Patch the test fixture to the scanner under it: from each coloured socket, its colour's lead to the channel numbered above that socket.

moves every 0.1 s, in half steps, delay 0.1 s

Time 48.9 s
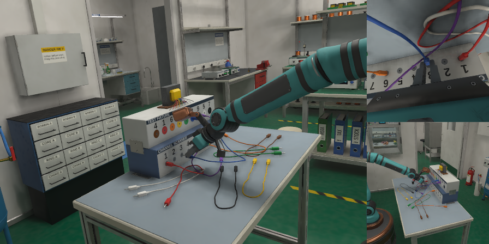C515 R496610520440568543441500419012

hold
hold
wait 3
R495496504
R490496510500500503500
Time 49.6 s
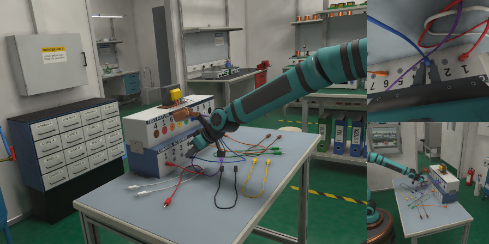C515 R496610520441568543441500419012

R485498514
R484498513
R482496512
R484496513
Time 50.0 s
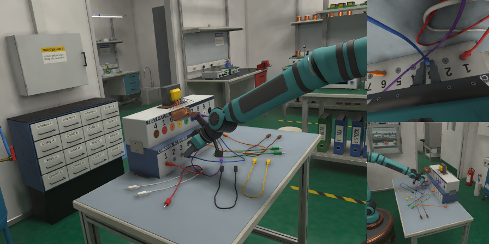C515 R494610522440567543441499419012

R482498515
R484498513
R484498513
hold
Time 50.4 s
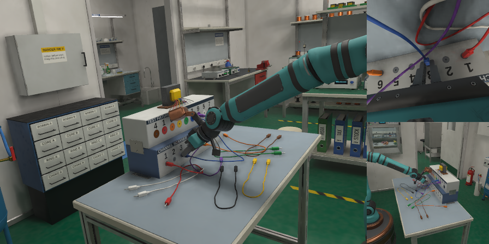C515 R492610523440568542442499419012

hold
R496498502
R501498498503502502512
R504498498
hold
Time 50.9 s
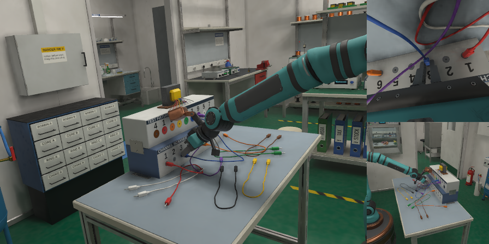C515 R492610524440568543441499419020

hold
R503492495
R510474493
R518452488500502500500
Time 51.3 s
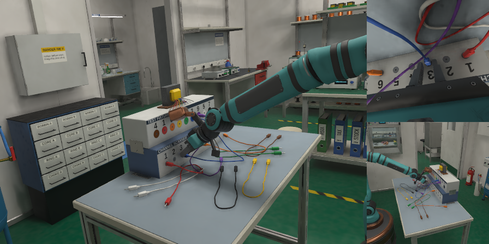C515 R492610523440567544441500419024

R536434484498512496500
R550432484495524494500
R560448491491536491500
R562472499490544490500
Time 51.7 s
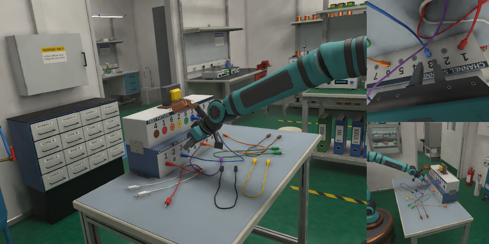C515 R497601521444569546436500423024

R566492507486554488500
R575500511482568487500
R584504513479578488500
R588506514476582488500
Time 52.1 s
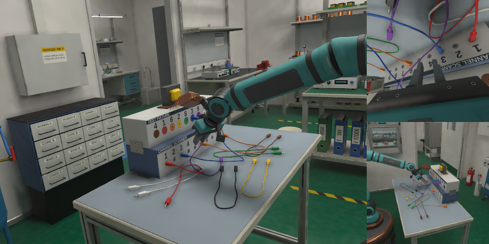C515 R507598521461575554418499442024

R587514512477580491500
R581524511477574494500
R564534506481558496500
R542544503487538498500
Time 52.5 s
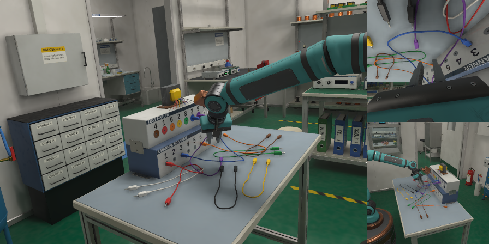C515 R524600524495585553400499493024

R523542499491520499500
hold
R504510498
hold
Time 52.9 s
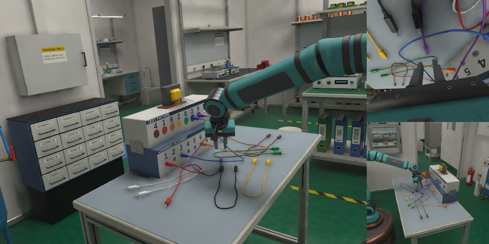C515 R529607525505588547401500510024

hold
hold
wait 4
R502504504513502499500
R501510508527502497500
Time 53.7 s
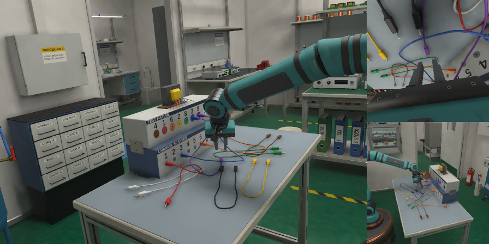C515 R529607525505588547401500510024

R502522511545504495500
R501530513552504495500
R499540509544502497500
R498544506528500498500
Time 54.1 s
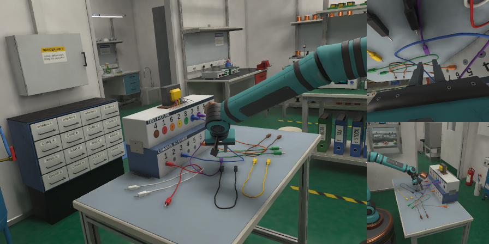C515 R530612527509573568401500513024

R500540503
R502532501
R503518500501500498500
R501508498500500500476
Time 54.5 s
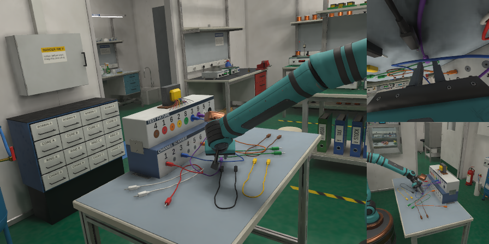C515 R529619528509567574401499513024

R501500498
R501498498500500500500
hold
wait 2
R502470494500498500500
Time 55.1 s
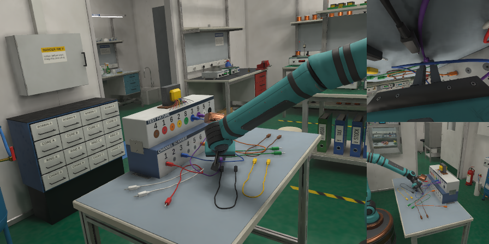C515 R529620528509567574401500513012

R506442487500494500500
R520402482500482500500
R537384482500468500500
R555390492499458502500
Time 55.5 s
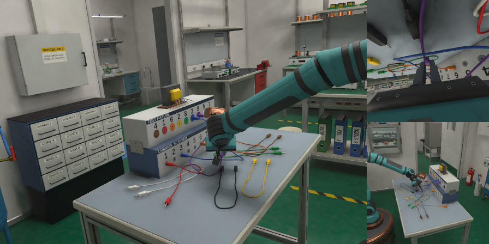C515 R530612526507567574400500509012

R568410504500450503500
R569434517502450501500
R563454525502454501500
R556470532502460501500
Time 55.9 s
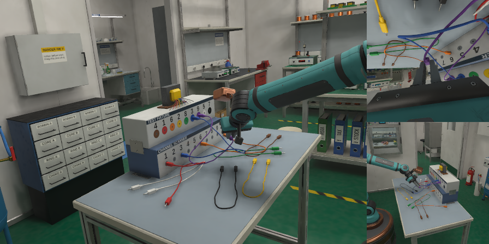C515 R541595526485567573402499480012

R548482536502466501500
R541486539503470500500
R537492541501472498500
R532496545501472498500
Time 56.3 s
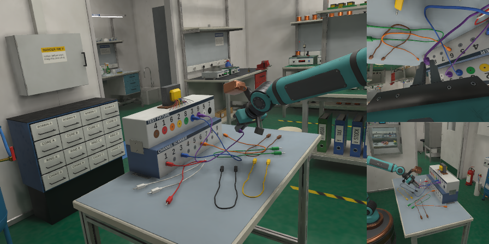C515 R550591532469567568409499459012

R530500551500472500500
R527502558500472500500
R524506566500470500500
R514514584502466501500
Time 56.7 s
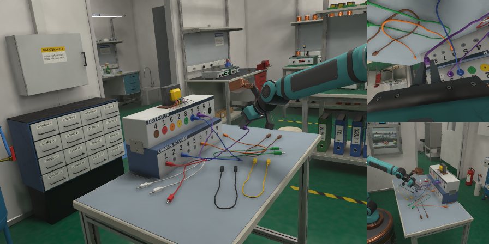C515 R555591541458567561417499444012

R506524602502460501500
R480536615502462501500
R451546617502468501500
R427554603502476501500
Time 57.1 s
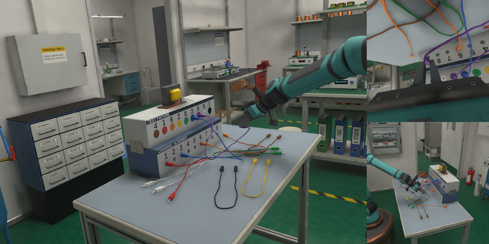C515 R556595559445567551432499427012

R418556584502484501500
R428554560
R449546537
R472532519
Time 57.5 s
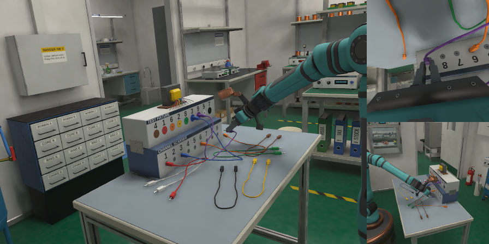C515 R543606576440566544440499420012

R488516506
hold
hold
hold
